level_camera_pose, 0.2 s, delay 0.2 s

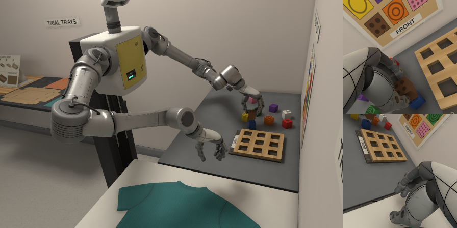R 83 616 786, -2 100 1, 96 2 27, 38, tips 14 24 134, 25 78 136, 7 78 136, -11 79 131. L 347 644 1155, 2 100 -1, -96 2 29, 31, tips 15 -27 134, 25 -74 135, 7 -74 135, -11 -69 131. Base. Camera 1528, -5 47 88, 99 11 0
R521654446498600501596502527038t500500500i500500500m500500500r500500500 L587661539502600499404502529031t500500500i500500500m500500500r500500500 B500500500

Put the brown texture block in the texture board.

R521654446498600501596501527038i499500500m500501500 L579662523503600498408503539016t500482495i499510498m500506498
